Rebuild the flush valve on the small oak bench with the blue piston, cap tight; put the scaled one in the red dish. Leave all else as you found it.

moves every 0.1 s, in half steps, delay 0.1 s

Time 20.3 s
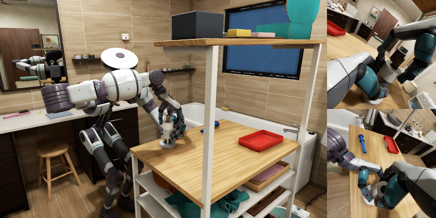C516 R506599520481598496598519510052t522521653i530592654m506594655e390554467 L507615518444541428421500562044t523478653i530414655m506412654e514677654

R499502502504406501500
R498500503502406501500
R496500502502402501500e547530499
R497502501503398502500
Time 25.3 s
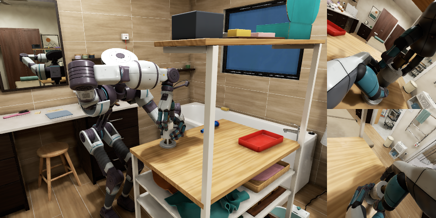C516 R506598518510598517454519413074t521511653i530605655m506605655e414529481 L507615518444541428421500562044t522479653i530415655m506413654e515677654

Rt500502500i500498500m500498500
R498500499500500500500t500505500i500495500m500494500
Rt500509500i500492500m500491500
Rt500511500i500490500m500489500
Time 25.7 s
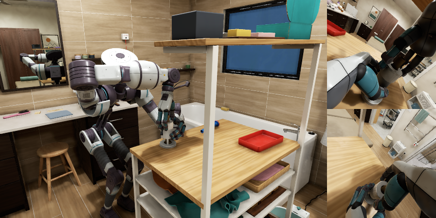C516 R506598517509598517454519413065t522515653i530600655m506600655e414529480 L506615518444541428421500562044t522479653i530415655m506413654e515677654

Rt500511500i500489500m500489500
Rt500499500i500489500m500493500
Rt500503499i500498499m500498499
R502500501500496500500t501514498i499494498m500496498
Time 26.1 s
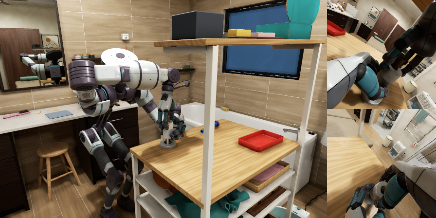C516 R506598517509598517454519413056t522517654i530592655m506593655e414529480 L507615519444541428421500562044t522479653i530415655m506413654e515677654

R503500502500476500500t501526495i499489497m500494497e491496499
R504496501500450500500t501527495i499486497m500492497
R504494501500420500500t501526495i500483497m500489498
R503496502501398498500i500482497m501488498e440524474
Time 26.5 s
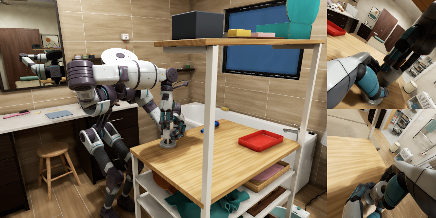C516 R506598518502598519487519403053t522521653i530593654m505595654e410530479 L507615519444541428421500562044t523479653i530415655m506413654e515677654

R503496502501390498500
R502494504501390498500e432536472
R502496504503394499500
R502496504503398499500e441542476
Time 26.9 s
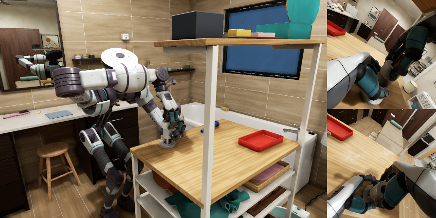C516 R506598519487598514561520423052t522521653i530592655m506594655e397538473 L506615518444541428421500562044t523479653i530415655m506413653e515677654

R502496504502402497500 Lt500472494m500508498
R499496504502404497500e455544481
R499496504503404499500
R501496503503406499500
